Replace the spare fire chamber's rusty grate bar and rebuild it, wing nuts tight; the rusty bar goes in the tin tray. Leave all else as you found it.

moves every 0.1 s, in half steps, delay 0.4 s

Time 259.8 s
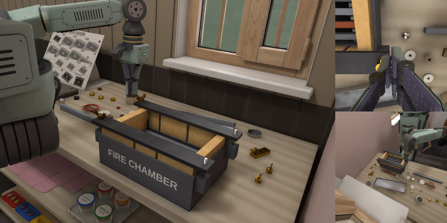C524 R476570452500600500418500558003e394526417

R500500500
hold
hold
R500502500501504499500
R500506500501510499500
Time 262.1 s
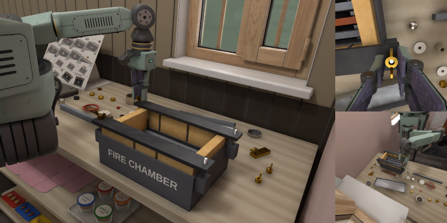C524 R482576453500600500427500568016e398530421

hold
R500484500
R500468500500496500500
R499462499500480500500
R496466499500460500500
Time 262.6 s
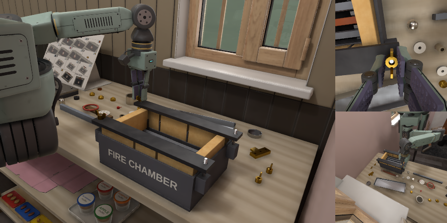C524 R482576453500600500426500568015e398530421

R489468498500442500500
R481468493500432500500e487460476
R474474489500428500500e481458471
R470482488500428500500
R466492490500428500500
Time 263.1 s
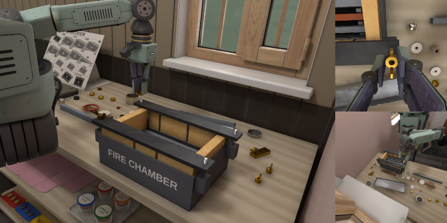C524 R482569453500600500418500557015e399526420

R466500490500428500500e471496478
R467510488500428500500e473510485
R470520488497426500500
R473524491497428500500
R476528491500426500500e477516489
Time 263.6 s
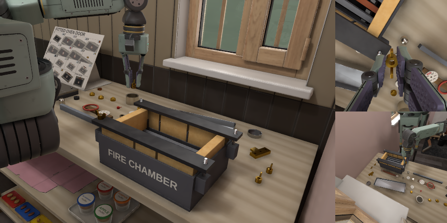C524 R475564450500600501400500498015e394517413

R477528492501426501500e476520491
R477530492500428500500
R477528492500428500500e478508485
R476528491500428500500e477520489
R476530491500426500500e477514487
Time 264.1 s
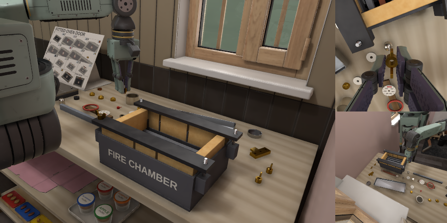C524 R468568448500600500421500438015e387518408

R477528492500428500500
R477528492500426500500
R477528492500428500500e478518488
R476528491500426500500e477526489
R476528491500426500500
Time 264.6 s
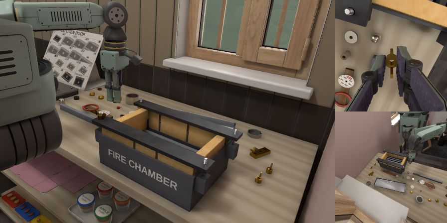C524 R461576446500600500474500403015e381522405

R477528492500426500500
R480528492500428500500
R484530493500432500500e487512490
R490534496500440500500e489528500
R496554499500460500500e492538509
